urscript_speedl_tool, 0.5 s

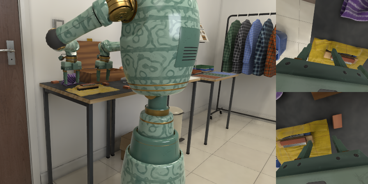R -222 237 1401, -9 99 7, 66 0 75, 67. L -391 240 1279, -2 100 2, 66 0 75, 67. Base. Camera 1094, 1 22 98, 100 -4 0

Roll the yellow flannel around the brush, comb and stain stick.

speedl(in_tool([-0.130, -0.016, -0.022, 0.00, 0.34, 0.00]), a=5) # right
rq_move(7) # right
speedl(in_tool([0.012, 0.071, -0.016, 0.00, 0.06, 0.00]), a=5) # left
rq_move(23) # left
set_base([0.000, 0.000, 0.000])
